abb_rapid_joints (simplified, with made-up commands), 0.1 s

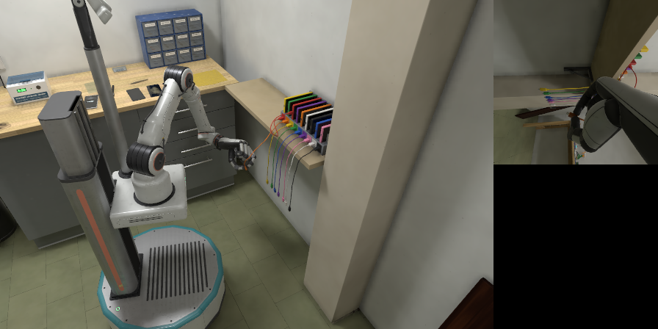R joints -58 48 111 -106 103 75, 482 186 716, 16 -85 -49, 93 -4 37, 0, tips 24 53 154, 26 77 156, 10 64 89, -14 60 80, -31 59 72. Torso joints 392. Base. Camera 271 -1059 1728, 13 78 -61, 98 -18 -1
MoveAbsJ [-57.9,48.4,111.2,-105.8,102.9,75.1], v10, fine, tool0;
g_MoveTo 0.0;
Set_thumb [24.5,53.2,153.9];
Set_index [26.3,76.8,156.4];
Set_middle [9.6,63.8,88.8];
Set_ring [-14.0,60.1,79.6];
Set_little [-31.1,59.4,72.3];
Set_torso [391.6];
Set_base [0.0,0.0,0.0];

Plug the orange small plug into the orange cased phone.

MoveAbsJ [-57.6,39.6,113.4,-98.1,104.0,80.9], v400, fine, tool0;
g_MoveTo 0.2;
Set_thumb [27.3,71.8,144.0];
Set_index [30.2,58.3,144.9];
Set_middle [9.7,63.9,88.7];
Set_ring [-14.2,60.4,79.2];
Set_little [-30.5,59.3,72.3];
